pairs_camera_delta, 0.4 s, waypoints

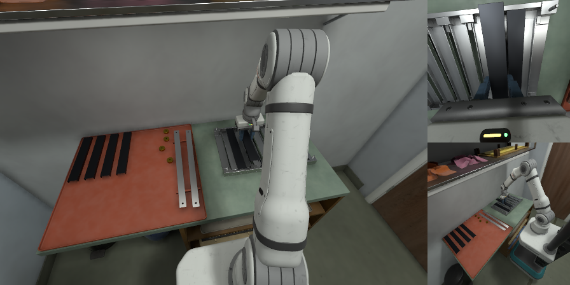R 149 -24 872, -1 65 76, -99 12 -11, 37. Base. Camera 1519, 0 -69 -73

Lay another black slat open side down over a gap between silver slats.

position x=+5 y=+18 z=+20 rotation rx=+0.5 ry=+0.3 rz=+0.4 grip=-37 | base forward=+0 left=+0 turn_left=+0.0
